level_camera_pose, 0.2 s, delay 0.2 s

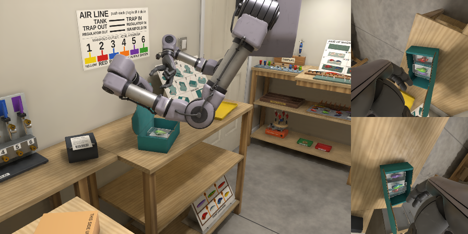R -89 375 1381, -59 34 -73, 65 74 -18, 63, tips 15 7 125, 24 85 126, 5 85 126, -11 40 66, -27 38 60. L -152 375 1152, -12 33 93, -65 -74 18, 61, tips 15 -8 125, 24 -85 126, 5 -85 125, -11 -40 66, -27 -38 59. Base. Camera 638, 0 38 93, 100 0 0
R478594595441534427565574482063t500500500i500500500m500500500r500500500l500500500 L462594538488533593435426518061t500500500i500500500m500500500r500500500l500500500 B500500500

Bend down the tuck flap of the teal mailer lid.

R472597588441534427565574482051t500504500i500493500m500492500 L461597548488533593435426518049t500495500i500507500m500508500
